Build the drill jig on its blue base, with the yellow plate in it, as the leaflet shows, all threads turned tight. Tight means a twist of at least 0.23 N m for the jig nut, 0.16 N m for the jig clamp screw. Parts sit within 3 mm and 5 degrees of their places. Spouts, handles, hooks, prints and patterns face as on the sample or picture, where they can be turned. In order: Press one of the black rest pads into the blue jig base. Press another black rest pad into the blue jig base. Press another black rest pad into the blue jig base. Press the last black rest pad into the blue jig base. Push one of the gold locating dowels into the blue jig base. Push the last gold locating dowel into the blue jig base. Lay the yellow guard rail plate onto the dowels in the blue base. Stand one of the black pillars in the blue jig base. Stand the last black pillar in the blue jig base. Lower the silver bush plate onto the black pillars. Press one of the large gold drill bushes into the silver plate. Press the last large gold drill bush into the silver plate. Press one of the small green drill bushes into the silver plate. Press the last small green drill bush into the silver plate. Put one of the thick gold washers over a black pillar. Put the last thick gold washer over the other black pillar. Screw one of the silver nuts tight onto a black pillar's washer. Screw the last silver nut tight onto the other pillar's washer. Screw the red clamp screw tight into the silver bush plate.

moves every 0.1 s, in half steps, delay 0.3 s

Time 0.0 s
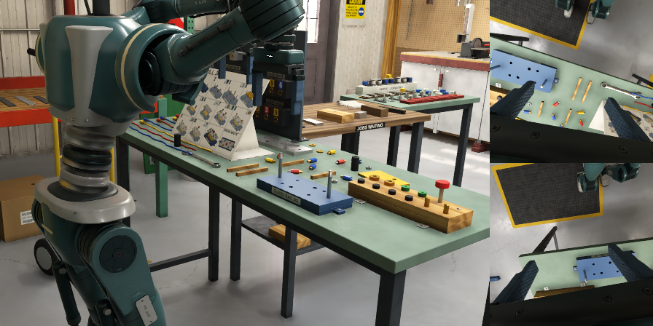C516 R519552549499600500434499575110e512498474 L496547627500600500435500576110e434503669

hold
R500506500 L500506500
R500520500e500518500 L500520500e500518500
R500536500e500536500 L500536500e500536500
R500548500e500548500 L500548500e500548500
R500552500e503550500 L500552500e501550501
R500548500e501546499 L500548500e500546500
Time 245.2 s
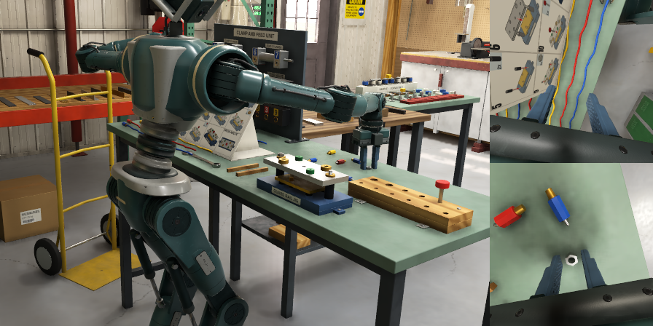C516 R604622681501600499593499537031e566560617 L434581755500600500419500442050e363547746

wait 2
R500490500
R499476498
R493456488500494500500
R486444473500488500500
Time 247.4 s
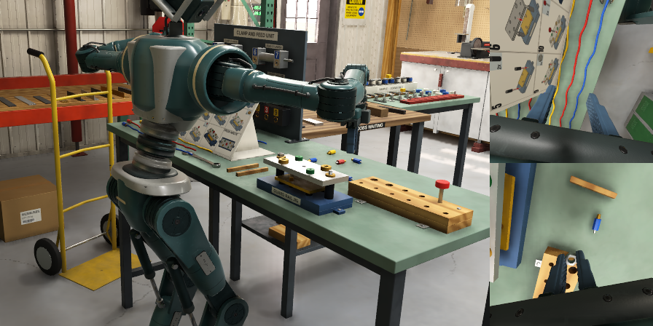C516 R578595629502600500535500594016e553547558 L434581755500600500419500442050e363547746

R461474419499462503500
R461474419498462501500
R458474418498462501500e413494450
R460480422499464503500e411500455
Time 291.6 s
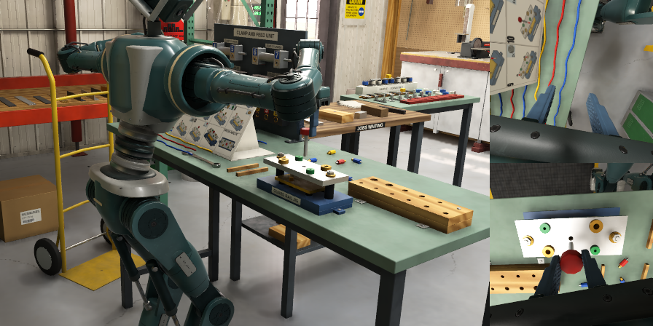C516 R543579609502600499427502569032e529543538 L421581747500600500418500442050e349547738

R500508500
hold
hold
hold
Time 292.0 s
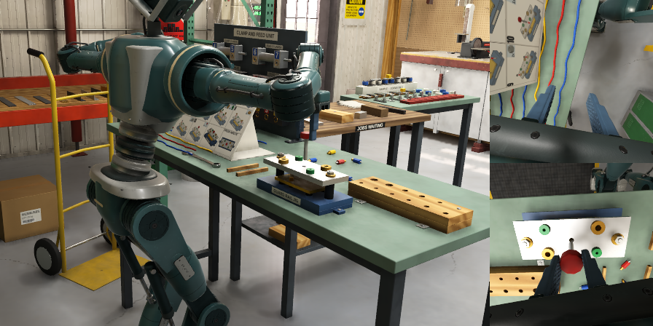C516 R544582608502600499427502569032e528543537 L421581747500600500418500442050e349547737

R500502500503500501500
R499506498504500500500
R498512496505500502500
R498516496
R499518498503500501500
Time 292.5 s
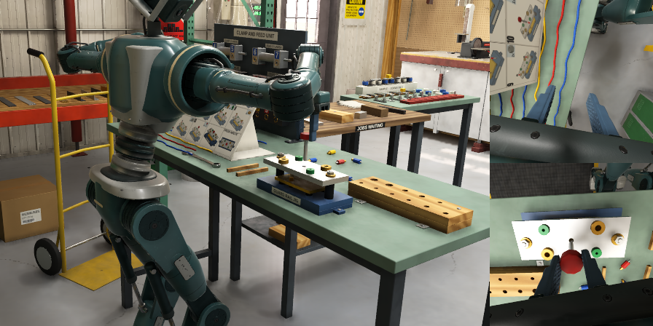C516 R543582608501600500427501569032e527543537 L421581747500600500418500442050e349547737

R499516498
R500512500
R500510500
hold
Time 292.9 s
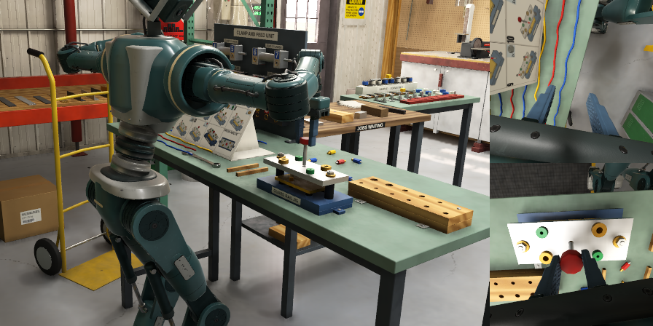C516 R543586608500600502427499569032e525543535 L421581747500600500418500442050e349547737

R500502500
hold
hold
R500510500
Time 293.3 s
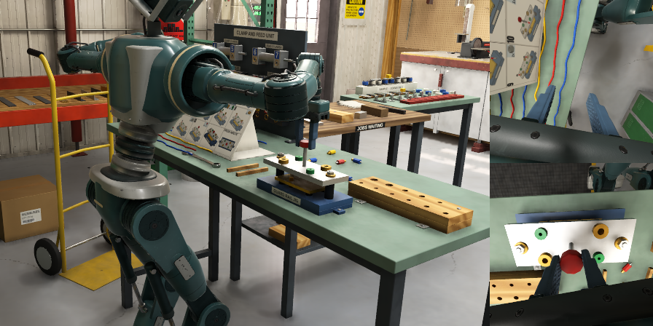C516 R543587608501600502427499569032e524543534 L421581747500600500418500442050e349547737

R500520500
R500530500
R500534500
R499528498
R499516498500506500500
R500506500500544500500
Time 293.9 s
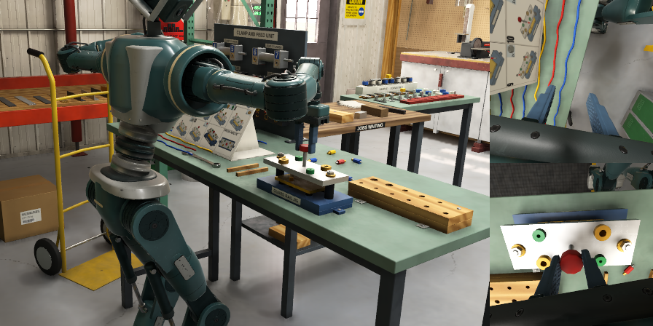C516 R543591608501600502427499569032e524543534 L421581747500600500418500442050e349547737

R500502500501586502500
R500502500501610502500
R500502500501614502500
R500502500502614504500
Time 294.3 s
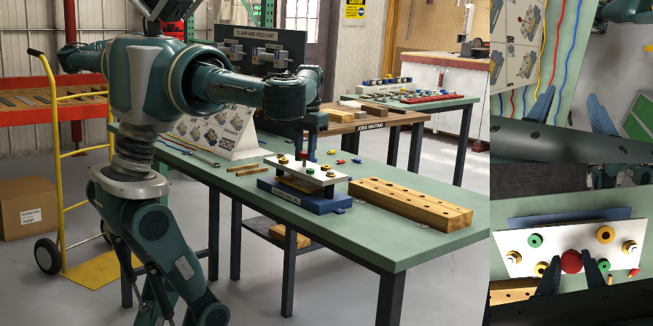C516 R543595608501600503436498576032e524543534 L421581747500600500418500442050e349547737

R500502500503612503500
R500502500503614503500
R499502498503614501500
R499502498503614501500
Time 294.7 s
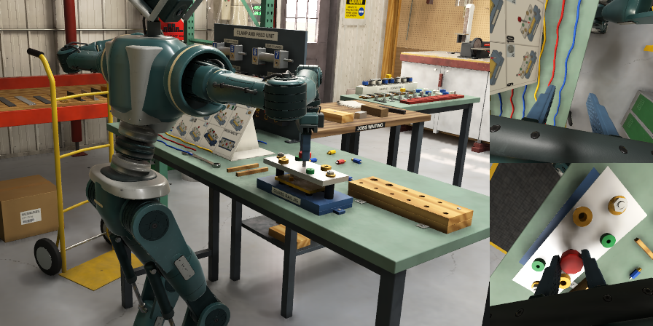C516 R543595608501600502509498600032e524543534 L421581747500600500418500442050e349547737

R499502498503616501500
R499502498503614501500
R499502498503614501500
R499504498503616501500
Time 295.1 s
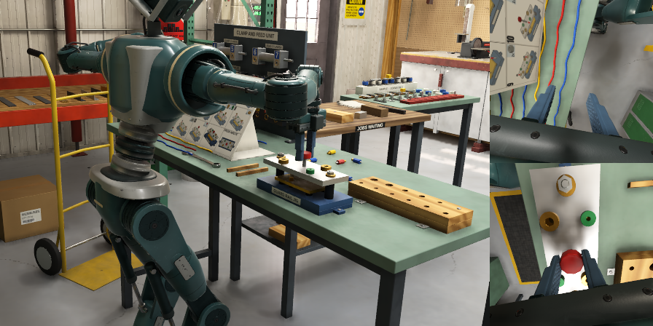C516 R543595608501600502578499563032e524543534 L421581747500600500418500442050e349547737

R499504498501614502500
R499504498501612502500
R497504499502614504500
R497504499502614504500
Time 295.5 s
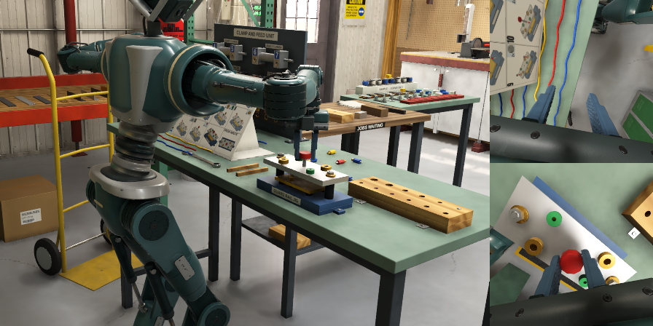C516 R543595608501600503599499487032e524543534 L421581747500600500418500442050e349547737

R497504499502614506500
R497502499504614505500
R497502499504614505500
R497502499504614505500
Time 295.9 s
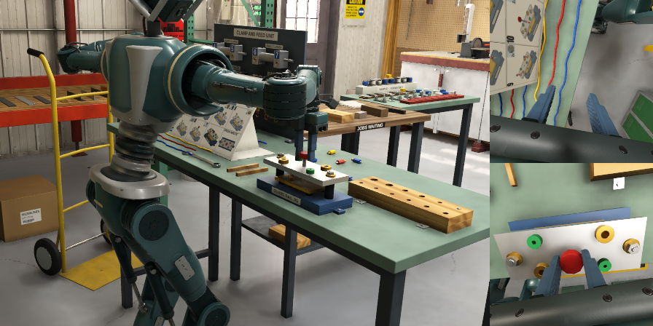C516 R543595608502600502560500420032e524543534 L421581747500600500418500442050e349547737

R497502499503614503500
R497502499503614503500
R497502499505614502500
R498502501504612500500
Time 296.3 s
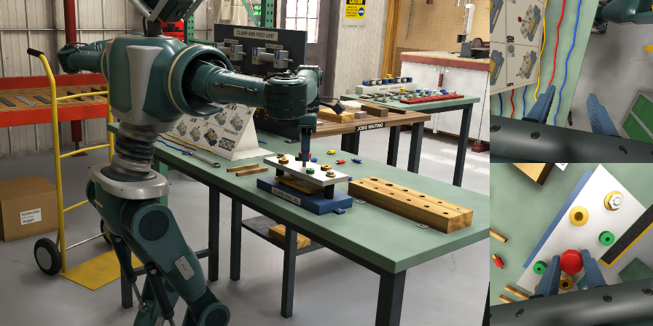C516 R543595608501600501483501401032e524543534 L421581747500600500418500442050e349547737

R498502501503606501500
R498502501503570501500
R498502501502528499500
hold
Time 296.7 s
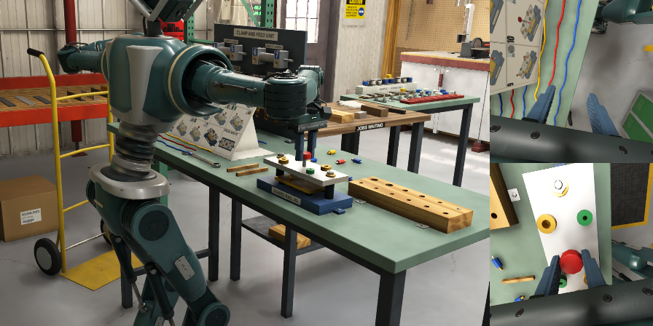C516 R543595608501600502417501444032e524542534 L421581747500600500418500442050e349547737

hold
R498502501500500500510
R498502501500500500507
hold
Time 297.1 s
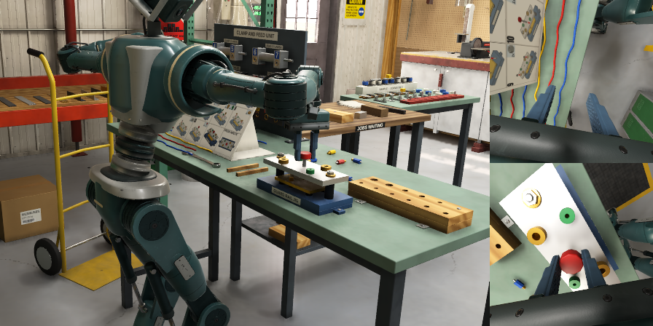C516 R543595608501600502404501472032e524542534 L421581747500600500418500442050e349547737

hold
hold
R502500499
R504500498500494500500
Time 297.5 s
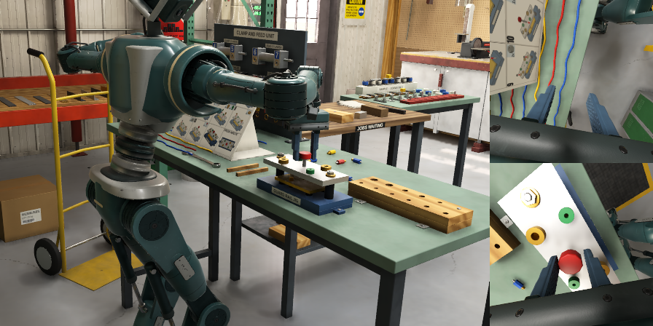C516 R543596608501600502404501472039e524542534 L421581747500600500418500442050e349547737

R504500498500458500500
R503500501499418498500
R501500502499398498500
R500500500499392498500
R499500498499392498500
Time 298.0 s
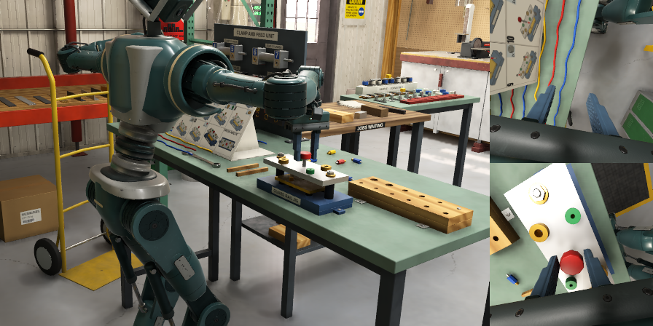C516 R544596608500600502412501453039e524542534 L421581747500600500418500442050e349547737

R500500500499392498500
R500500500499392498500
R500500500499392498500
R500500500499392498500
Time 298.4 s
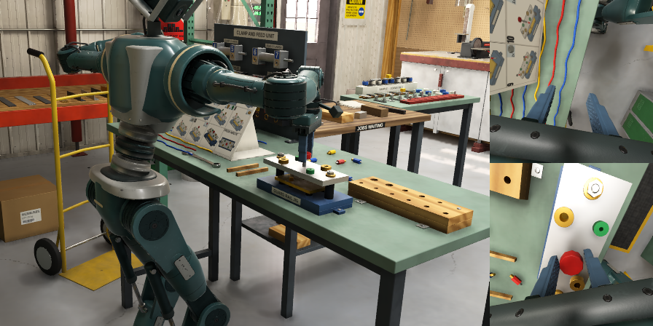C516 R544596608501600502469503405039e524542534 L421581747500600500418500442050e349547737

R500500500499392498500
R500500500499394498500
R500500500499392498500
R500500500499390498500
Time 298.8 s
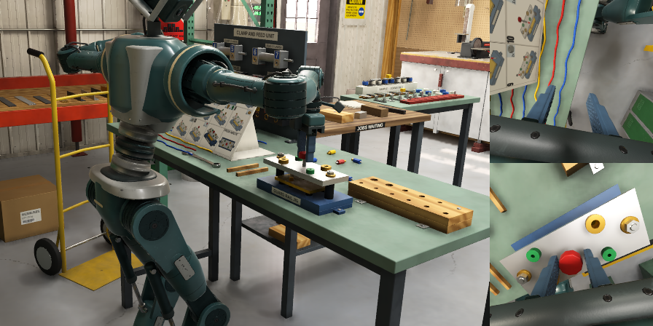C516 R544596608500600503544502410039e524542534 L421581747500600500418500442050e349547737

R500500500499392498500
R500500500499394498500
R500500500499392498500
R500500500499392498500
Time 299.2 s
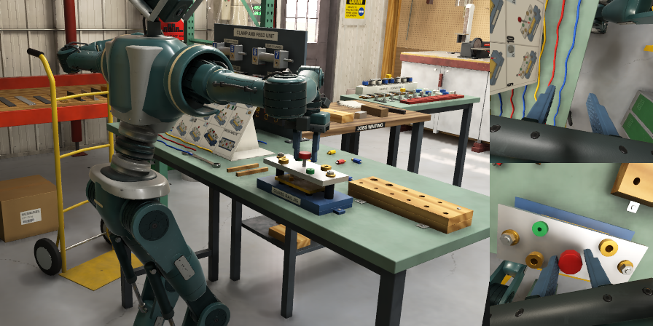C516 R544596608500600503594501467039e524542534 L421581747500600500418500442050e349547737

R500500500499392498500
R500500500499394498500
R500500500499392498500
R500500500499392498500
